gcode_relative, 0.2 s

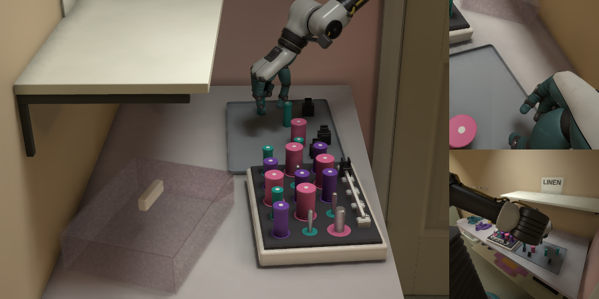R 338 -589 89, 0 0 -100, 99 -10 0, 17, tips 15 24 124, 15 68 125, 6 43 74, -10 40 66, -21 39 60. Base. Camera 1256 706 826, -46 -75 -47, -85 53 -3

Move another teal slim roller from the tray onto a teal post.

G91 G1 X-18.9 Y-42.4 Z-0.2 A0.3 B-0.1 C-2.8 S16.8
